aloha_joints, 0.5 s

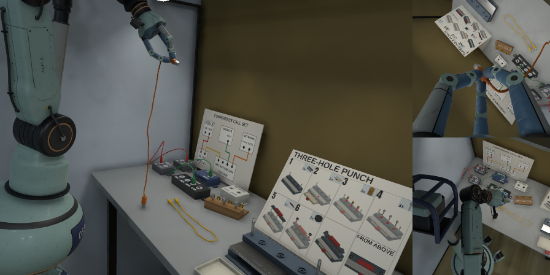R joints -55 -22 104 -45 86 -65, 311 122 548, 57 -26 -78, -33 80 -51, 5, tips 0 -7 145, 11 6 146, -11 6 146. Torso joints 257. Base. Camera 242 -911 539, 19 95 -23, 98 -18 7
[-0.959, -0.390, 1.816, -0.791, 1.492, -1.133, 0.04, 0.000, -0.007, 0.145, 0.011, 0.006, 0.146, -0.011, 0.006, 0.146, 0.257, 0.000, 0.000, 0.000]

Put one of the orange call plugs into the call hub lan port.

[-1.000, -0.276, 1.805, -0.554, 1.407, -1.310, 0.06, 0.000, -0.002, 0.143, -0.017, -0.001, 0.127, 0.017, -0.002, 0.128, 0.257, 0.000, 0.000, 0.000]
